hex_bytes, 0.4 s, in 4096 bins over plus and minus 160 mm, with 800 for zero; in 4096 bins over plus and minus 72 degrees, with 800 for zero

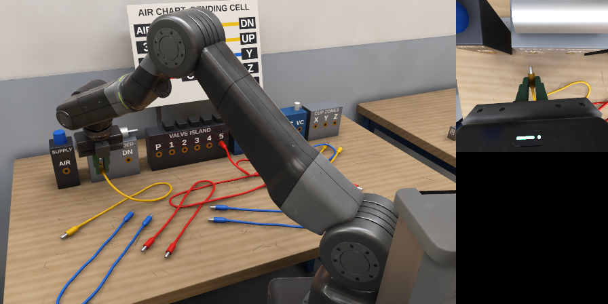R -330 563 937, -12 97 22, 88 0 48, 12. Base. Camera 642, 1 48 88, 100 -2 0

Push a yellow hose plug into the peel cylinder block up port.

89781B8CB7DF7FE870FFF800800800
